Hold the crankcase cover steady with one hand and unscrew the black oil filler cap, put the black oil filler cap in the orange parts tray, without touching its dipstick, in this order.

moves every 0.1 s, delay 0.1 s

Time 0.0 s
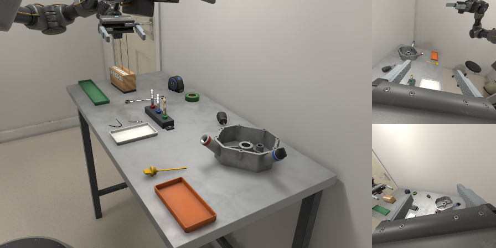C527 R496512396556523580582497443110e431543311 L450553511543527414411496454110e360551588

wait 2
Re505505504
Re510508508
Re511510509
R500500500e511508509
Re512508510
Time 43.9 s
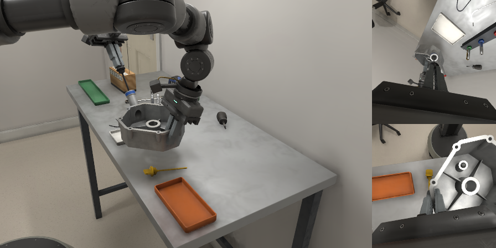C527 R486604430466594495446485583007e480512386 L446567487538575446566519573004e384513576

L491483511
L493486509
L495492505
hold
hold
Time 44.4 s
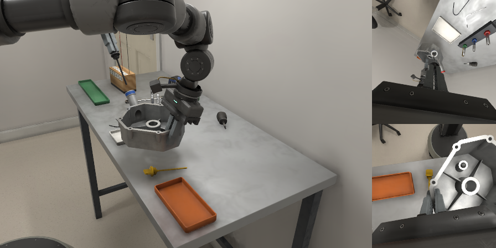C527 R486604430466594495446485583007e480512386 L443560492538575446566519573004e380510579

hold
hold
R501497502502497501500
R503496503502492501500
R505495505502488500500
R507495507502486500500
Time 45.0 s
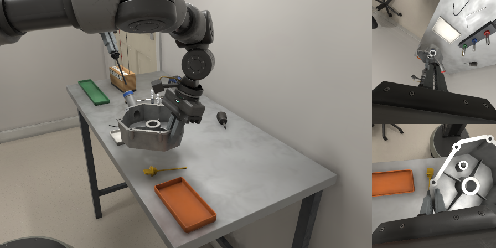C527 R487603431467594492440485579007e480512388 L443560492538575446566519573004e380510579

R508495507502484500500
R509495507503482500500
R509495508503481500500 L500500499501502499500
R510495508502481500500e496491525 L501501498501505498500
R510495508502481500500 L502502496501507497500
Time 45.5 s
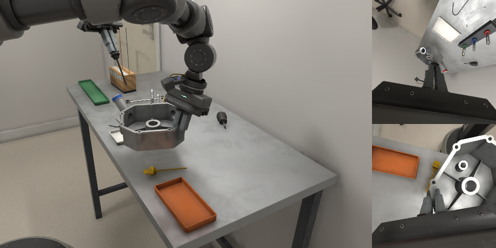C527 R493602435474595483416486553007e479508401 L443560491537575445569517571004e380510579

R510495508502481500500 L502503496501509497500
R509495507502482500500 L503504495501511496500
R509495507501482500500 L503505493501512495500
R510495507501481500500 L503505493502513494500
R510495508501481500500 L503505493502514493500e505502497
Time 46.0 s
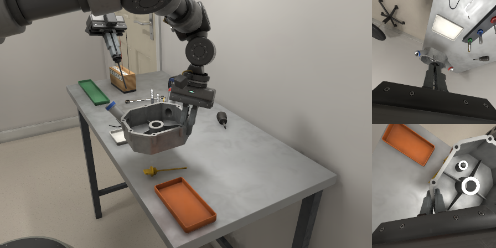C527 R499601438485596477403489520007e477505410 L445563488531574440583510556004e383513577

R509495508501482500500 L504505494501513493500e505502496
R509495508501482500500 L504504493500513493500
R509495508501481501500 L503504493500513493500
R510495508501481501500 L503505493500514492500
R509495509500481500500 L504505494500513492500
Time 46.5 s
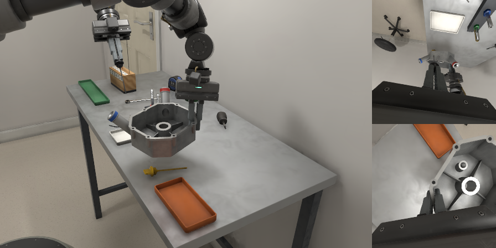C527 R505600443496597475401492485007e475502416 L447566485525571434594498534004e385515575

R509496508500482500500e498503513 L503504494500513492500
R509496509500481500500 L503504494500513492500
R509497508500482500500e499504509 L503505493499513491500
R509497508500481500500e500504508 L504505493499513491500
R509498508500481501500e500505509 L503504494499512491500
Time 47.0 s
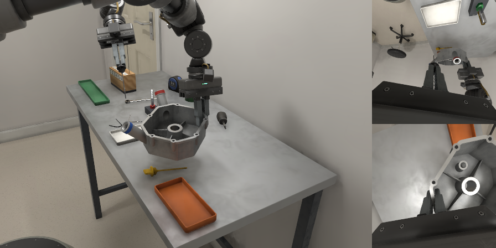C527 R511600447508597476413496452007e474503419 L450568481519567428598484511004e388518573

R510497508500482500500e501505504 L503503494498512491500
R509496508500482500500e501505504 L503505494498512491500
R508496508500481500500e500503505 L503505494498512490500
R509497508500481500500e501504505 L503505494498511490500
R509497508499481500500e502507503 L503504494498511489500
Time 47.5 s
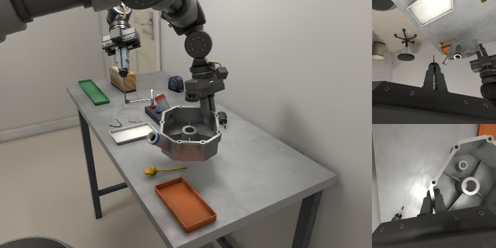C527 R516600452518597482434499425007e475504418 L452571478514561422594467491004e390522571

R509496509499482499500e503509503 L503503494498511489500
R508498508499482499500 L502505494497511490500
R509497508499482499500 L502504494497511490500
R508497508499481499500e501503504 L502504494497510489500
R508496509499481499500e501504503 L502504495497510488500
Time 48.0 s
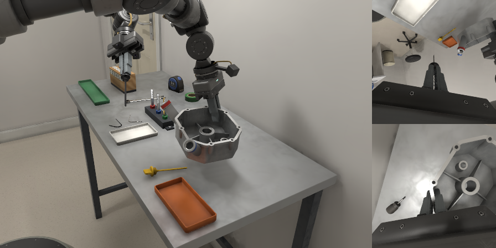C527 R522600457526596491464501407007e476507415 L453573475509555417583450475004e393524568

R508497509499481499500e501505502 L503504495496510488500
R509496509499481499500e502506502 L503504495496509488500
R509497509499481499500e502505502 L502505495496509488500
R508496508499482498500e501501504 L502504495496509488500
R507497508499482498500e500499505 L502504495496508488500
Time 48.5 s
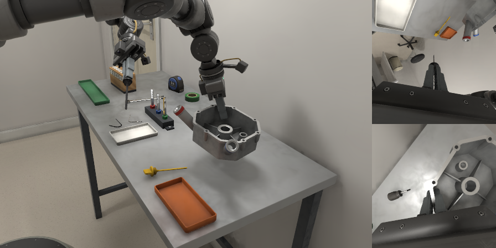C527 R527600461529596501495503400007e477509412 L455576473505549413567433467004e394528567

R508496509499481498500e500499505 L502504495496508488500
R509496509499481498500e501503504 L502504496497507489500
R508500508498482498500e502509505 L502504496497506490500
R506510507498484498500e502514506 L502503496497506490500
R505520507499487497500 L501503497497505491500
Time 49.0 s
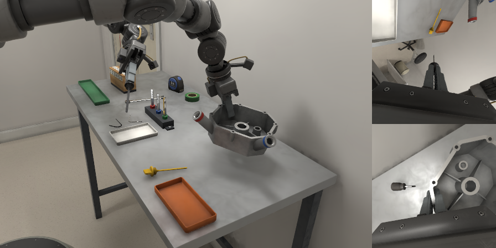C527 R532601466530595512529504404007e478511411 L457578471503542409547419464004e396531564

R502527504499492498500 L500503498497504492500
R501527501498496499500 L500502498497504493500
R499525500498499499500 L500501498498503494500
R499520499 L500501498498502494500
R498514499 L500501498499502495500
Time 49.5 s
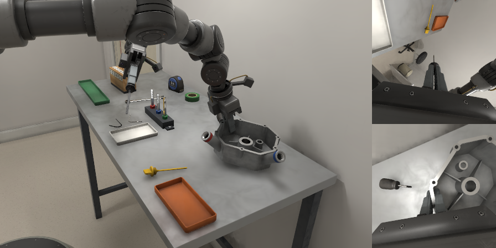C527 R534616468530594516540503408007e478522413 L458580469502537407533412466004e397534563

R498510499 L499501499499502497500
R499505499
hold
R499500500
hold
R500502500499500499512
